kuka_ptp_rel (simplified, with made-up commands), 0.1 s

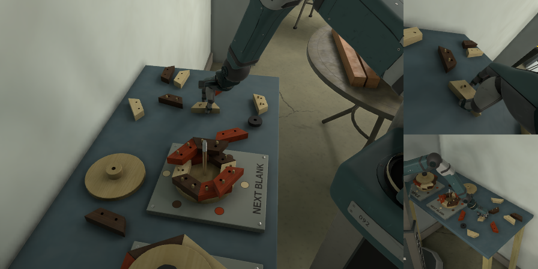R joints 97 61 91 -11 19, 9 -637 19, 19 -8 -98, -38 -93 1, 19, tips 16 23 125, 15 72 125, 6 44 71. Torso joints 759. Base. Camera 490 46 631, -42 -62 -66, -82 57 -1

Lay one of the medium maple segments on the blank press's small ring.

PTP_REL {A1 -0.54, A2 -0.06, A3 -0.46, A4 0.74, A5 -7.32}
GRIP(4.5)
